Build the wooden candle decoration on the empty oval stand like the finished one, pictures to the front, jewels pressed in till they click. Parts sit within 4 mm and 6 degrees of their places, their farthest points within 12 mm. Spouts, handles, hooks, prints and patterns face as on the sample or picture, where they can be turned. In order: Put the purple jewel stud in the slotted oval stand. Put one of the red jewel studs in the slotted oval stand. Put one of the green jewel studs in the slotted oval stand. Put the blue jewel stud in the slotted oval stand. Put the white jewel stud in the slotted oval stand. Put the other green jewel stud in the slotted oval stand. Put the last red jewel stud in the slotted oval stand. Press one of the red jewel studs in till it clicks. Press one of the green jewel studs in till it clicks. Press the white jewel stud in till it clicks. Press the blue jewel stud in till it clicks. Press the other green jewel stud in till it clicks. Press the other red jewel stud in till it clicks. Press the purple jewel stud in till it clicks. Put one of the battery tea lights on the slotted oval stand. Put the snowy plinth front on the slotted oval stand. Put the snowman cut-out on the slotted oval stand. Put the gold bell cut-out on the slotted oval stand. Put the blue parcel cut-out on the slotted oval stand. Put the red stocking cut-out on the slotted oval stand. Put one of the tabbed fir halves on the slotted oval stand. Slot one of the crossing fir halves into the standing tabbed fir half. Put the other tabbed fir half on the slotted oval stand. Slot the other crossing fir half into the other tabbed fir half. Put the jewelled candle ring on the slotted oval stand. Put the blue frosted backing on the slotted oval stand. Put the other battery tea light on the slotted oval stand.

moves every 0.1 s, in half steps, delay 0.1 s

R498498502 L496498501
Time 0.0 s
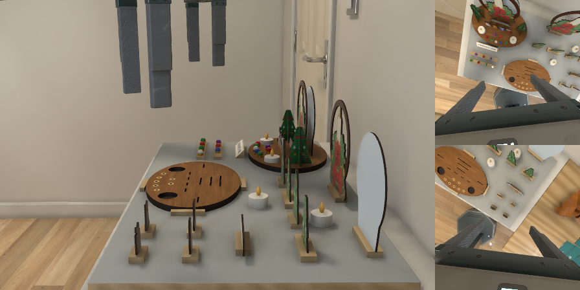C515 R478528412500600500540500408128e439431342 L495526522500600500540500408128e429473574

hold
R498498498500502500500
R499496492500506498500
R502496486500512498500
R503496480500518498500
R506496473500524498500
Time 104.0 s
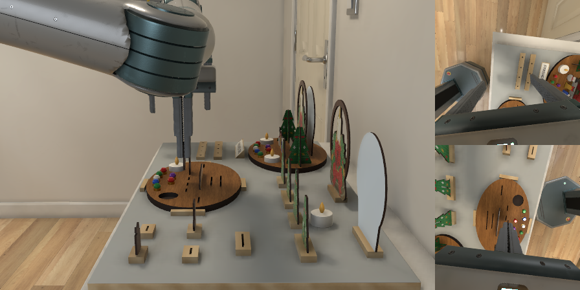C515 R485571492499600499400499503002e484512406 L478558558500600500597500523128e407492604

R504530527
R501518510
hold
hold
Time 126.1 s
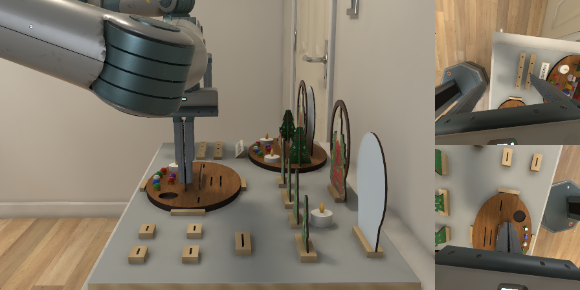C515 R486579476500600500400500502013e480515392 L478558557500600500597500523128e407493604

hold
R496490499
R496484499
R498474500
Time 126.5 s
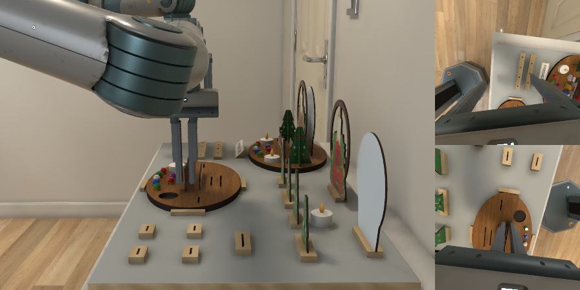C515 R486578476500600500400500502013e480515392 L478558557500600500597500523128e407493604

R500450500e509472505
R506426503500500500505e515456510
R533410510
R564406521
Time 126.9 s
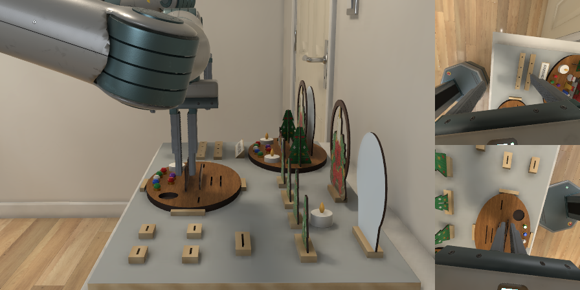C515 R486571476500600500400500502018e482510392 L478558557500600500597500523128e407492604

R597416531
R616430538
R628444539
R634452542
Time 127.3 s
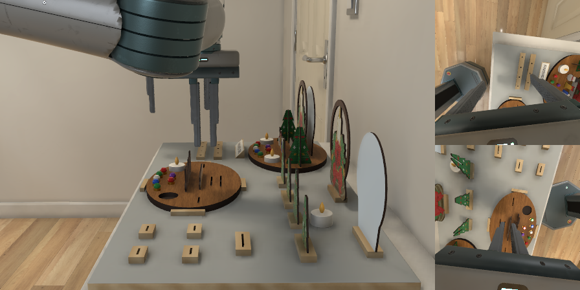C515 R503558481500600500400500502018e485502399 L478558557500600500597500523128e407492604

R638458543
R636466542500502498500
R626482539
R611502533
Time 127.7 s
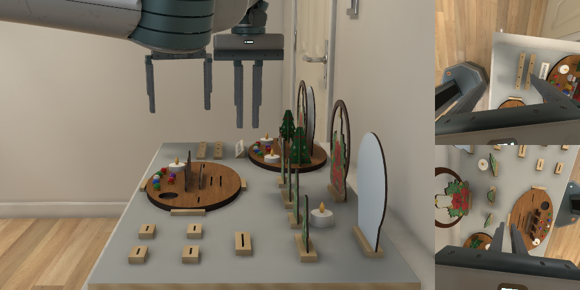C515 R521553487499600500400499503018e487496412 L478558557500600500597500523128e407492604

R580534523
R550562515
R526584505
R510592501
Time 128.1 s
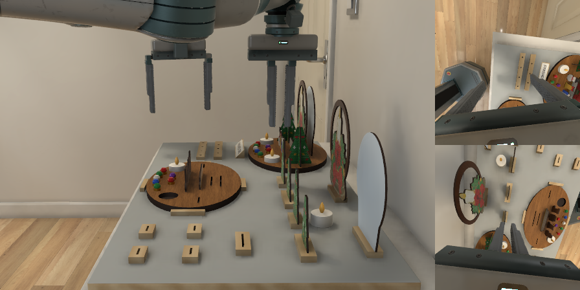C515 R533558491499600500400499503018e487498420 L478558558500600500597500523128e407492604

R502578498
R498558498
R498534500
hold
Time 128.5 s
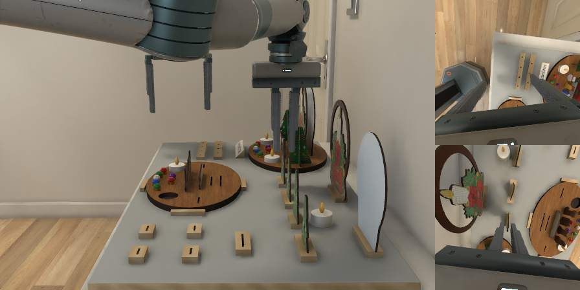C515 R534570491500600500400500503018e486503420 L478558557500600500597500523128e407492604

hold
hold
hold
hold
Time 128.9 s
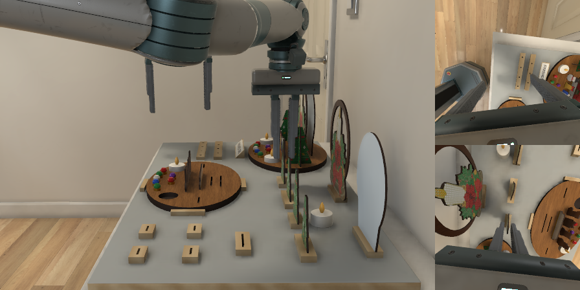C515 R534571491500600500400500503018e486503420 L478558557500600500597500523128e407492604

hold
hold
R496498497
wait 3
R498498498500500500482
hold
hold
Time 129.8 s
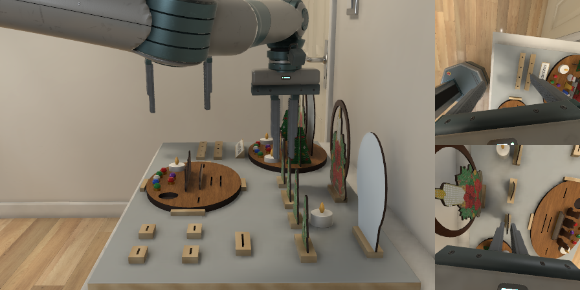C515 R534571491500600500400500503002e486503420 L478558557500600500597500523128e407492604

hold
R498496500
R498490500
R496480499
R494464503
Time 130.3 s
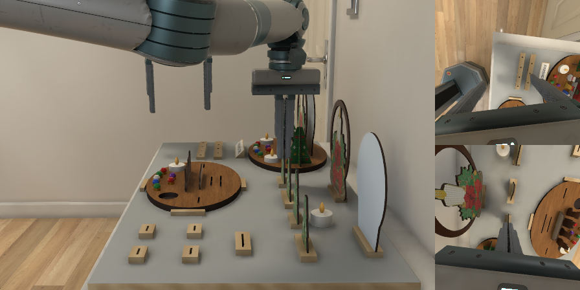C515 R534570491500600500400500503003e486503420 L478558557500600500597500523128e407492604

R485450508
R461444523
R432446539
R406458556
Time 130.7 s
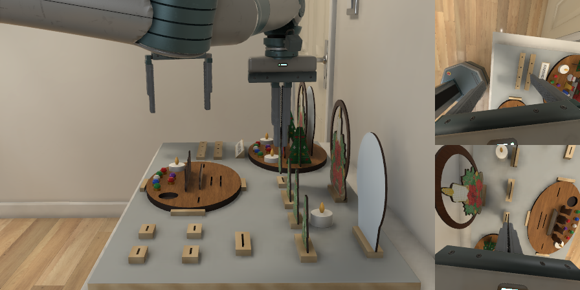C515 R530563493500600500400500503003e487500420 L478558557500600500597500523128e407492604

R388468566
R379480573
R375488574
R377498572
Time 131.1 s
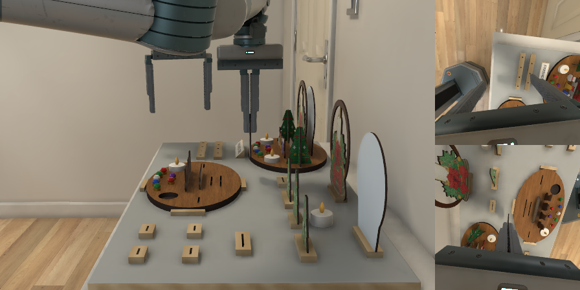C515 R513559504501600500400501503003e487500423 L478558557500600500597500523128e407492604

R384508569
R397522561500498502500
R417532549
R443536533
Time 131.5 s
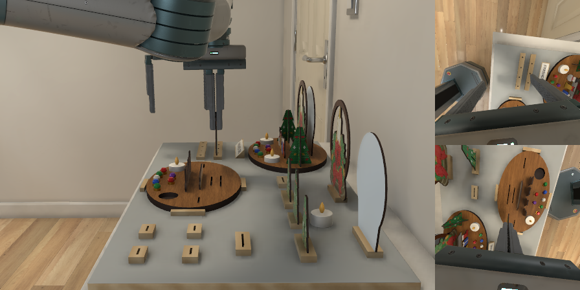C515 R497562514500600499400500502003e485504430 L478558558500600500597500523128e407492604

R467532518
R485522506
R494512501
R496504499
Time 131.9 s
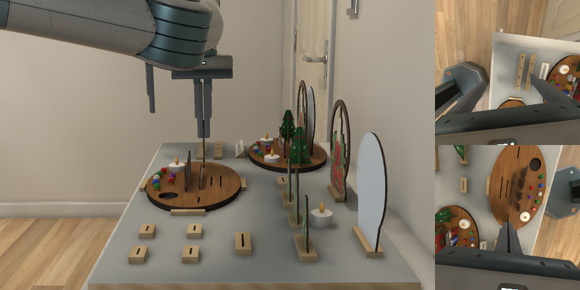C515 R494566516500600499400500502003e484506432 L478558557500600500597500523128e407492604

hold
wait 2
R496506499
R494514499
R494516499
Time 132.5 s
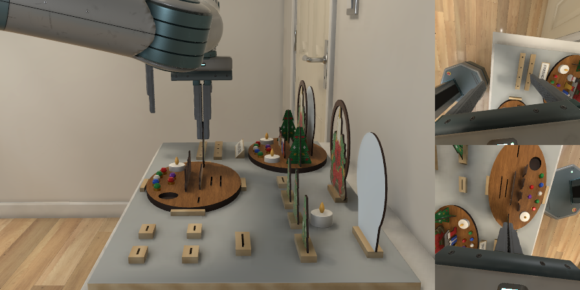C515 R493567516500600499400500502003e484507432 L478558558500600500597500523128e407492604

R496512499
R502506498
R504504499
R508504499
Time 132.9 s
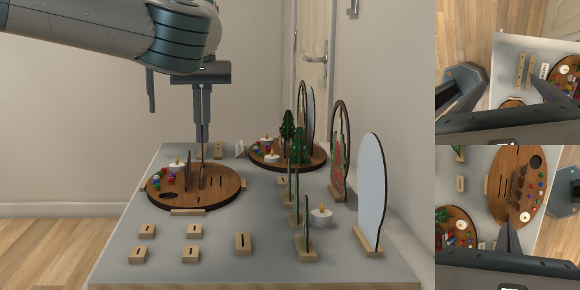C515 R493569516500600500400500502003e484508432 L478558558500600500597500523128e407492604

R508504499
R506506499
R502506498
R498510498
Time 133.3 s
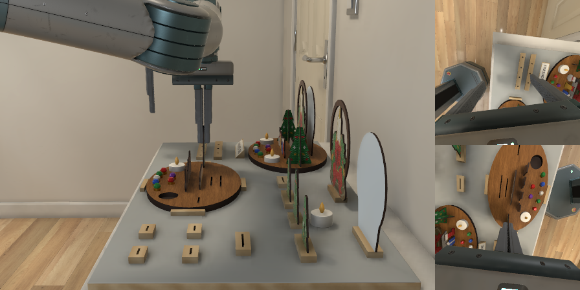C515 R494569517499600499400499502003e484508433 L478558558500600500597500523128e407492604

R496514497
R496516497
hold
hold
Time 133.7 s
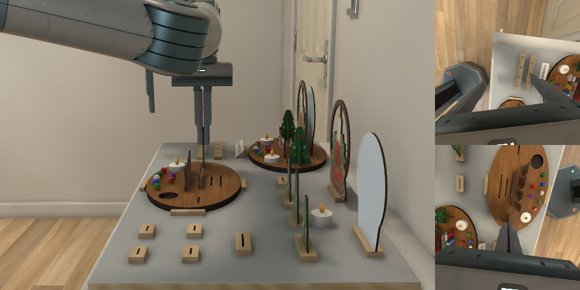C515 R493570516500600499400500502003e484508432 L478558558500600500597500523128e407493604

hold
R498510498
R498516498
hold
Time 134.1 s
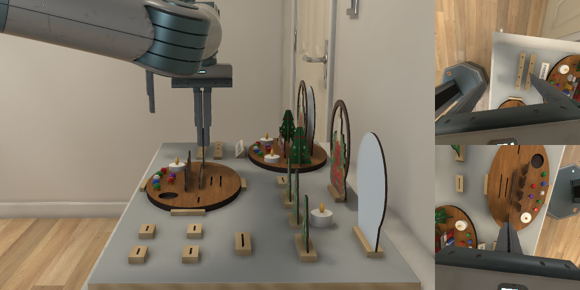C515 R493571516500600499400500502003e484509432 L478558557500600500597500523128e407492604

hold
hold
R498506498
R498500498500500500510
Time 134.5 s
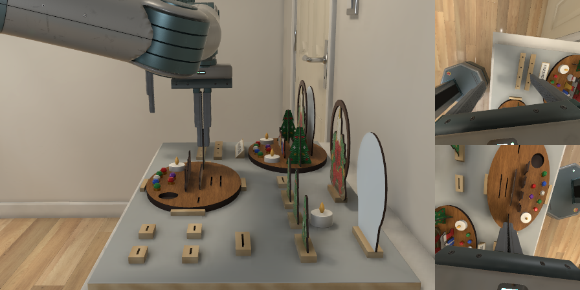C515 R493571516500600500400500502003e484509432 L478558557500600500597500523128e407493604

hold
R498492500
R496480499
R496468499
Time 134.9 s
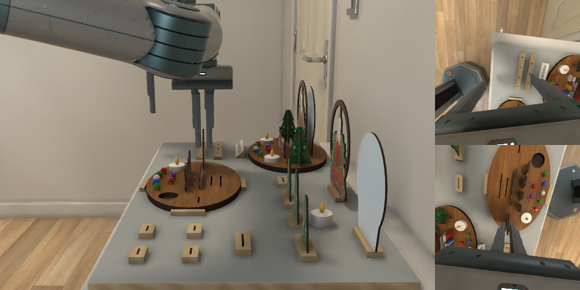C515 R493571516500600500400500502013e484509432 L478558558500600500597500523128e407492604

R498444500
R503420494500500500505
R518406472
R538406444e516442456
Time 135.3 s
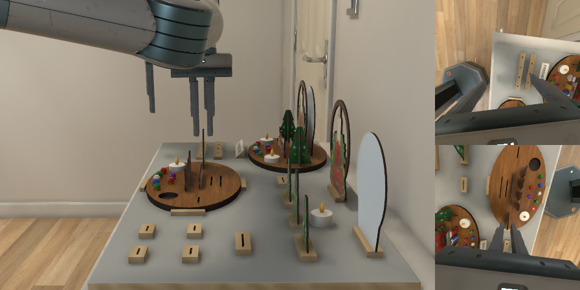C515 R495559515500600500400500502018e485503432 L478558558500600500597500523128e407492604

R560428413e518438428
R575454391
R585476378
R590490373
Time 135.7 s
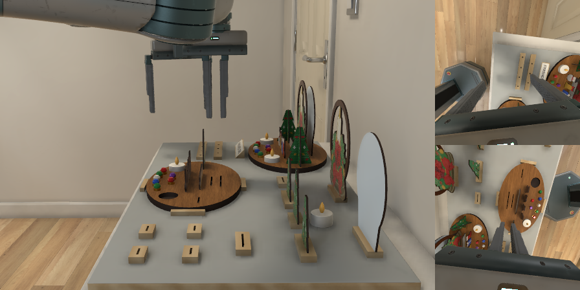C515 R504552502500600500400500502018e487496419 L478558557500600500597500523128e407492604

R590496373500502500500
R592502371
R590504371
R590508373
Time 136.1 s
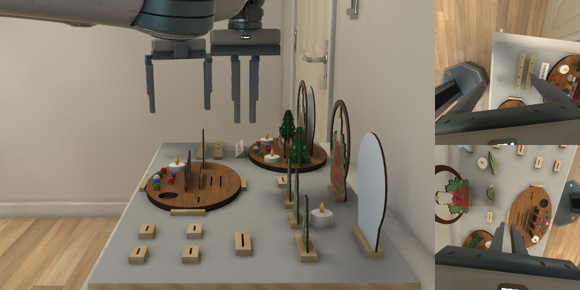C515 R518552483500600500400500503018e487494404 L478558557500600500597500523128e407492604

R584516382
R575526393
R557546417
R540566441
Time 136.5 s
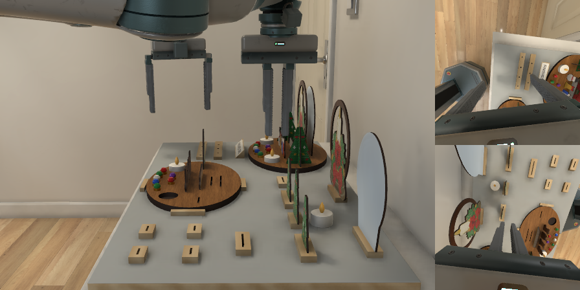C515 R530556466499600500400499503018e485495394 L478558557500600500597500523128e407492604

R523584467
R510590483
R503578494
R498560498
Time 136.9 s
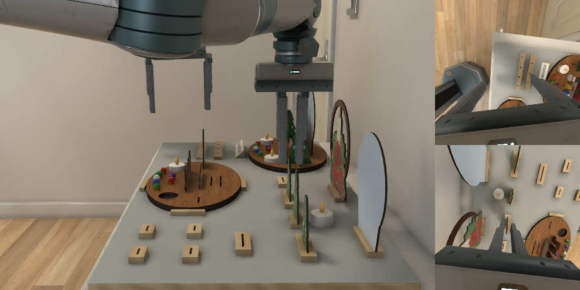C515 R534569462499600500400499503018e484501392 L478558557500600500597500523128e407492604

R496536499
hold
hold
hold
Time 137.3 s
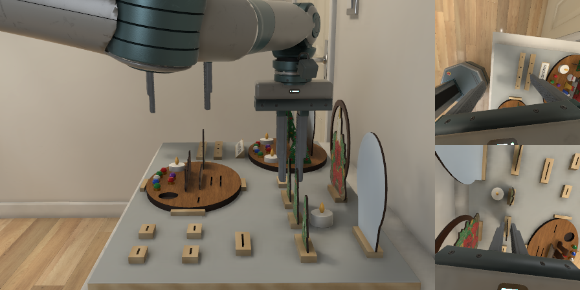C515 R533574461500600500400500503018e483503392 L478558557500600500597500523128e407492604

hold
R498496500500500500482
hold
hold
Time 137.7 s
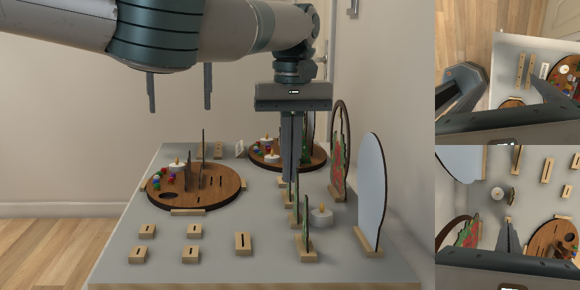C515 R534574461500600500400500503002e483503392 L478558557500600500597500523128e407492604

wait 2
R498490502
R498478502
R495460505
R490446511
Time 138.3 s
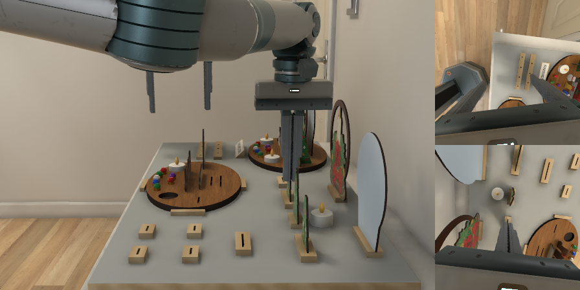C515 R534572462500600500400500503002e484502392 L478558557500600500597500523128e407492604

R481440524500496500500
R473442535500490500500
R470450542500476500500
R470458544500464500500
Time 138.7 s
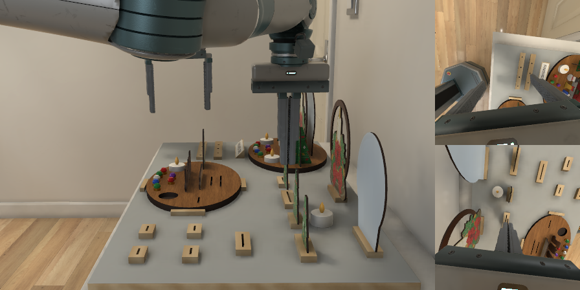C515 R531564465500600500400500500002e485498394 L478558557500600500597500523128e407492604

R468466544500454500500
R468470544500450500500
R468470546500450500500
R463472550500448500500
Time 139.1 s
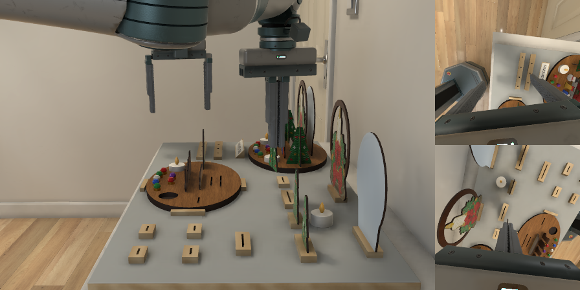C515 R527559472500600500403500478002e486496397 L478558557500600500597500523128e407492604

R460472555500448500500
R458472559500448500500
R458470561500448500500
R457470563500448500500
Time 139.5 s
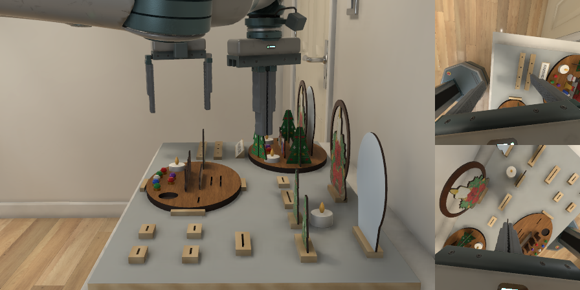C515 R522555480500600500412500452002e487494403 L478558557500600500597500523128e407492604

R457472563500448500500
R455472563500448500500
R455472563500448500500
R455470563500448500500
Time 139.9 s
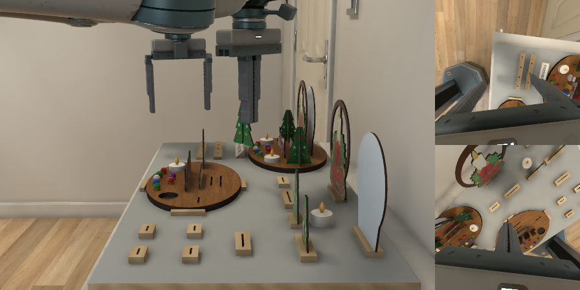C515 R515551489500600500428500430002e488492410 L478558557500600500597500523128e407492604

R455472563500448500500
R457472563500448500500
R460474559500448500500
R462476556500448500500
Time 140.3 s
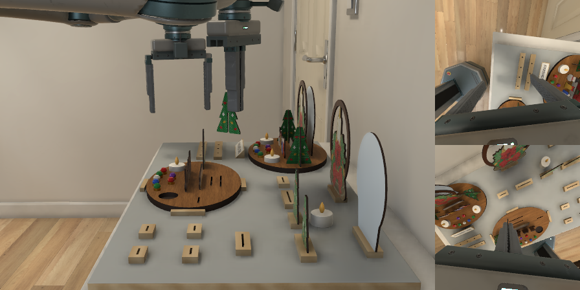C515 R509547499500600500450500413002e488490418 L478558557500600500597500523128e407492604

R463480552500448500500
R465484548500448500500
R468486544500448500500
R470490540500450500500
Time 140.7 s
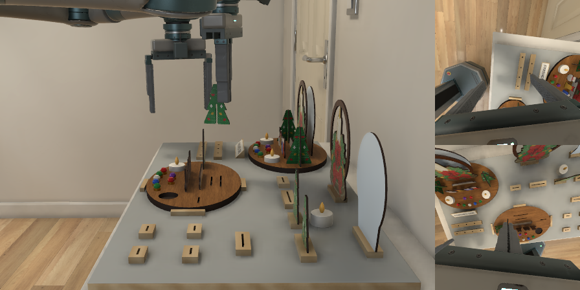C515 R503544508501600500479500402002e488488425 L478558558500600500597500523128e407492604

R468500542500460500500
R468510544500474500500
R473520537502486500500
R480524526
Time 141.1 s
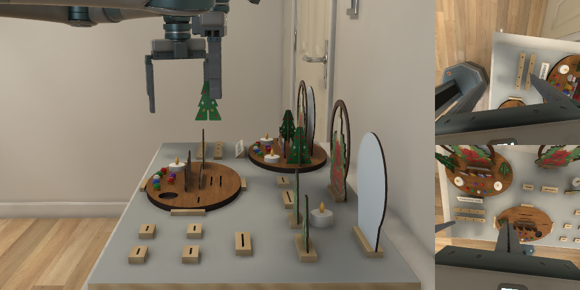C515 R499545514500600500496500400002e487488431 L478558557500600500597500523128e407492604

R488520513
hold
R496504499500500500500
R498500500
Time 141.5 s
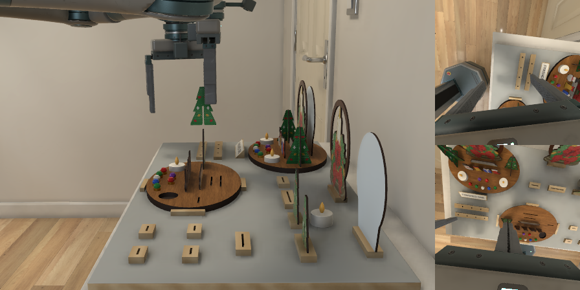C515 R498548516500600500497500400002e487490432 L478558558500600500597500523128e407492604

hold
hold
R498504500
R498510500
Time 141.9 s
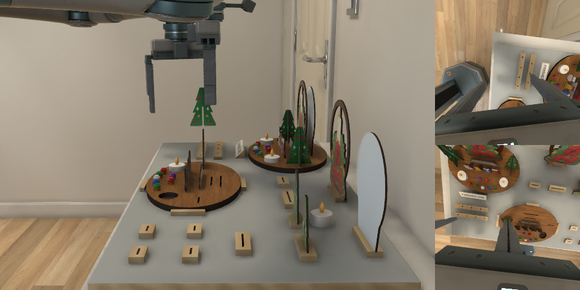C515 R498548516500600500497500400002e487490432 L478558558500600500597500523128e407492604

R498514500
R498514498
R498514498
R498514498
